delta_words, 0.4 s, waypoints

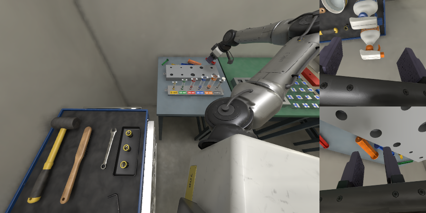R 361 482 674, -27 93 25, -68 0 -74, 35. L -325 105 -343, 0 100 0, -32 0 -95, 94. Base. Head -71 60. Camera 605, 0 86 51, 100 0 0

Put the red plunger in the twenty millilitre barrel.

R right 101 down 70 away 100 tipaway 12 cw 9 tipleft 11 L right 0 tipaway 0 E501500
